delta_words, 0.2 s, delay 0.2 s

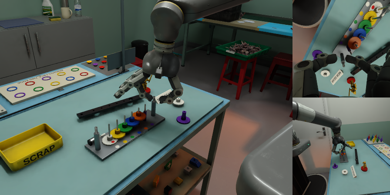R 41 384 671, -8 100 1, -98 -8 19, 21, tips 0 -23 158, 30 123 158, 0 21 160, -30 123 158. Base. Camera 493, 1 49 87, 100 -3 0

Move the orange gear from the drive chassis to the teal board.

R left 52 near 14 cw 29 open 1t500500500i500501499m500500500r500501499 B500500500
